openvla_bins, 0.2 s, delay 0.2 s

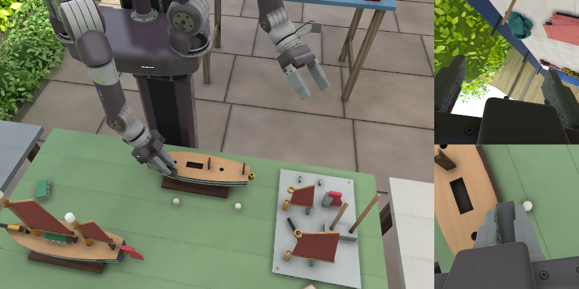R -155 72 1066, 54 67 50, -37 73 -57, 21. L 261 -149 906, 48 87 -5, 69 -35 64, 94. Base. Camera 1028, 0 -61 -79

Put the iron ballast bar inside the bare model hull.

149 121 142 128 119 118 0 128 128 128 128 128 128 255 128 128 128
